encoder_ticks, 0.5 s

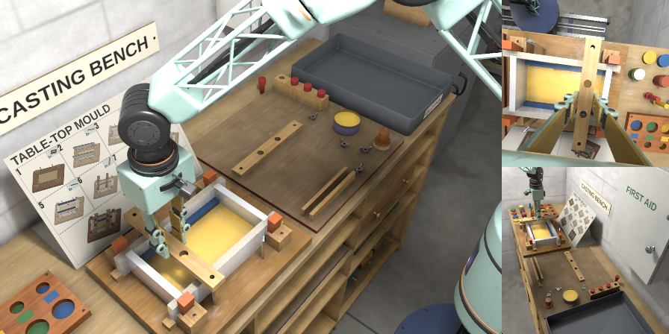R joints -45 41 88 0 51 46, 638 602 147, 0 0 -100, 2 100 0, 34. Torso joints 131. Camera 85 977 996, 47 -54 -70, -76 -65 0
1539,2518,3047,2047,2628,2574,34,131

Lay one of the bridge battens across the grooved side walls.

1539,2535,3060,2047,2596,2574,29,131
